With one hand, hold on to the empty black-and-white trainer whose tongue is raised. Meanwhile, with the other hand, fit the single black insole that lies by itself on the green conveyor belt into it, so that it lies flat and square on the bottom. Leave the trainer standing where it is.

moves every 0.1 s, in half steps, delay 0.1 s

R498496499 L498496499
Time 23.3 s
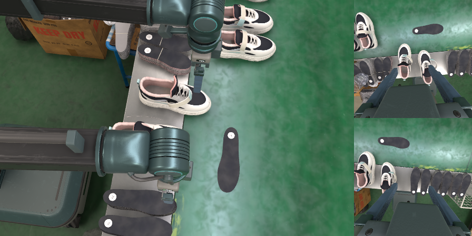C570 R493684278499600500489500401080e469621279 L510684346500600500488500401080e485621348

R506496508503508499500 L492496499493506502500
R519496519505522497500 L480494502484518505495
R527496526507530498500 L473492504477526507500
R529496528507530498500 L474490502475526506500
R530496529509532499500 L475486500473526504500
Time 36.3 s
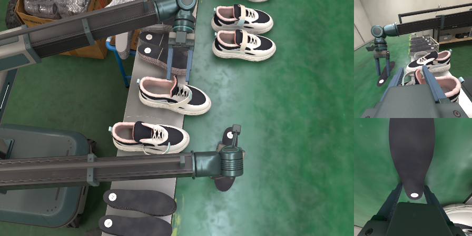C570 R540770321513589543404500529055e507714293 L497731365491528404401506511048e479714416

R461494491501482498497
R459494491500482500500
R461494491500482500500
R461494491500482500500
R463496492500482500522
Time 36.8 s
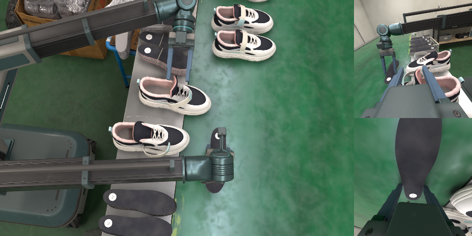C570 R530770320507589545401501513054e501714291 L497731365491528404401506511048e479714416

R477496494
hold
hold
R498496499
hold
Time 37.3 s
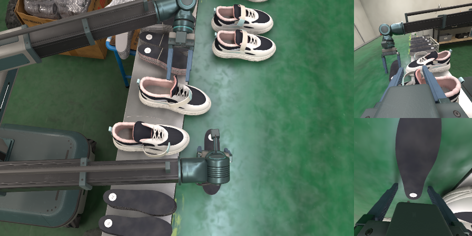C570 R526770319504589545400501507076e498714289 L497731365491528404401506511048e479714416

hold
R498496499500498500500
hold
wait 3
R498490499 L499492497
R498478499e503482499 L499478497e503482499
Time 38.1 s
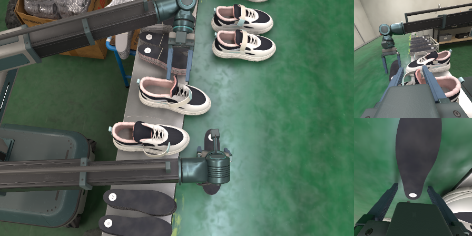C570 R526770319504589545400501506076e498713289 L497731365491528404401506511048e479713416

R498464499e503468499 L498464499e502468501
R498456499e503462499 L498458499e502462501
R500464500e503468499 L498464499e502468501
R500480500e503484499 L498480499e502484501
R498492499
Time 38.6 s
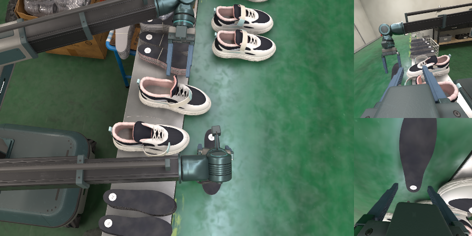C570 R526762319504589545400501506076e498706289 L497724365491528404401506511048e479706416

hold
hold
hold
R496506507487500502500
R493518515473498504497
R494520519469496505500
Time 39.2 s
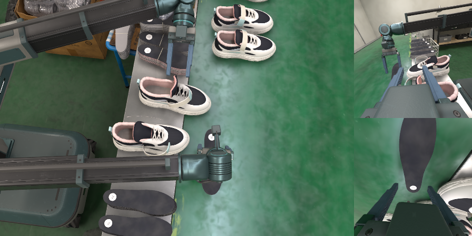C570 R525764320502592540400500506076e499706295 L497724365491528404401506511048e479706416

R496516518467496504500
R499512515468498502500
R501508515468498500500
R504504514469498498500
R506500513471498499500
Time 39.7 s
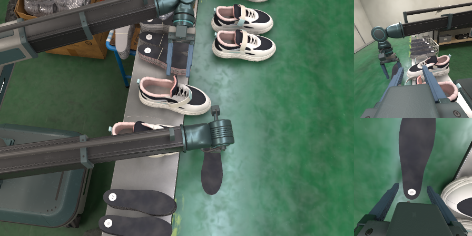C570 R525768324499599514400499504073e501706311 L497724365491528404401506511048e479706416

R504496508482500498500
hold
R499494497
hold
hold
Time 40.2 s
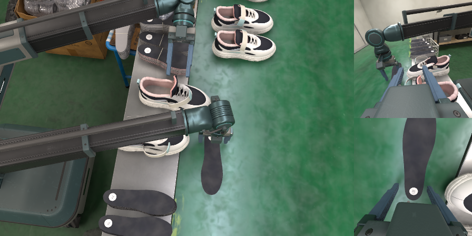C570 R526769326500600500400500503073e501706321 L497724365491528404401506511048e479706416

R498496499
R498498499 L499498497
R498500499 L499502497
R498502499 L498504499
R499504497 L498504499
R499504497 L498504499
R498502499 L499502497
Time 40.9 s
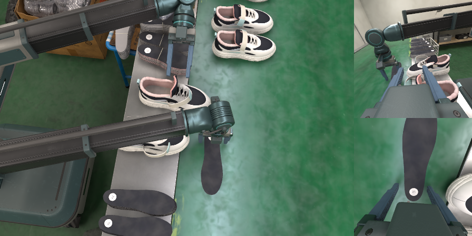C570 R526771326500600500400500503073e502708320 L497726365491528404401506511048e479708416

R498500499 L496500499
R498496499 L498496499
hold
hold
hold
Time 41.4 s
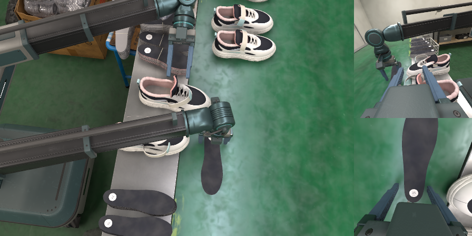C570 R526771326500600500400500503073e502708321 L497726365491527404401506511048e479708416

hold
hold
R498494499
L499494497
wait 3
R499494497500500500496
hold
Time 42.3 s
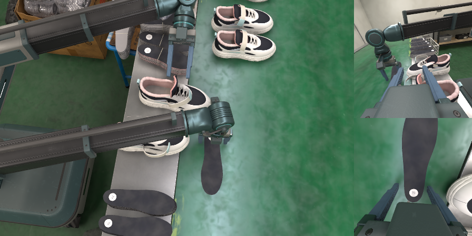C570 R526771326500600500400500503073e502708321 L497726365491527404401506511048e479708416

hold
R498494499
R498494499500500500496
hold
R498494499500500500496
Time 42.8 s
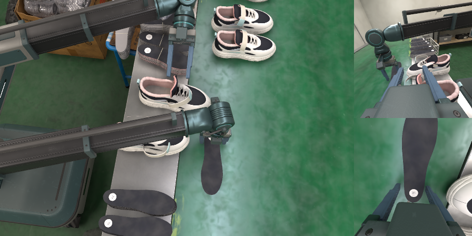C570 R526771326500600500400500503065e502708320 L497726365491527404401506511048e479708416

hold
R498494499501500498496
hold
R498494499500500500496
hold
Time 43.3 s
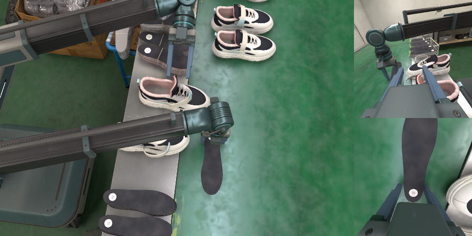C570 R526771326501600500400501503053e501708320 L497726365491527404401506511048e479708416

R500494500500500500496
hold
R499494497
hold
R499494497500500500496
R498494499
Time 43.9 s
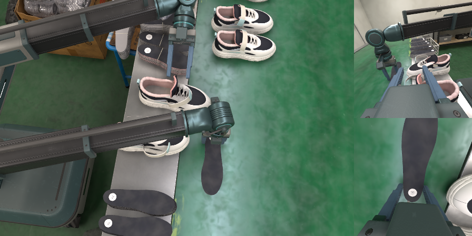C570 R526771326500600500400500503052e501708320 L497726365491527404401506511048e479708416

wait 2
R498490499 L498490499
R498478499e503482499 L498478499e500482500
R498466499e503470499 L496466499e500470500
R498462499e503466499 L496462499e500466500
R498472499e503476499 L498472499e502476501
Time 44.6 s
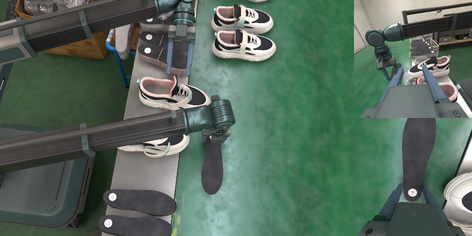C570 R526767326500600500400500503052e501705321 L497722365491527404401506511048e479705416

hold
hold
R499496497
hold
hold
R505494497504492487500 L497518497511500497500
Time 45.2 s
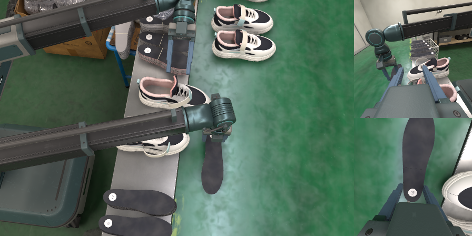C570 R526765326500600500400500503052e501702320 L497720365491527404401506511048e479702416

R512490496509484473500 L496540494522500497500
R513486494513480468500 L492548493526500498500
R511482493513480468500 L494550494528498497500
R508478494511480468500 L496550494528498497500
R504472495511482468500 L496546494527500496500
